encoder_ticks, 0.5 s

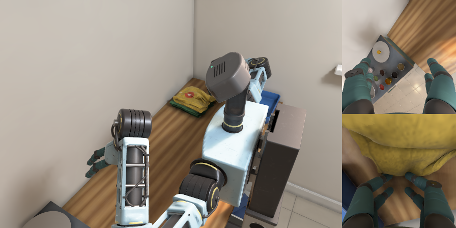R joints 57 98 -80 75 101 -70 0, 312 -658 21, 0 0 -100, 90 -43 0, 24, tips 19 -20 131, 19 20 131, -19 20 131, -19 -20 131. L joints 171 81 -108 127 120 -115 85, 298 310 401, 42 3 -91, -75 -56 -37, 112, tips 19 66 131, 19 -66 131, -19 -66 131, -19 67 131. Torso joints 622. Base. Camera -82 653 987, 37 -68 -63, -89 -45 -4
2698,3168,1143,2900,3193,1250,2051,24,19,-20,131,19,20,131,-19,20,131,-19,-20,131,3988,2969,824,3494,3408,739,3013,112,19,66,131,19,-66,131,-19,-66,131,-19,67,131,622,0,0,2048

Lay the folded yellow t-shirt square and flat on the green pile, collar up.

2694,3163,1136,2895,3197,1261,2048,25,19,-21,131,19,20,131,-19,20,131,-19,-20,131,3988,2969,824,3494,3408,739,3014,112,19,66,131,19,-66,131,-19,-66,131,-19,67,131,622,0,0,2048
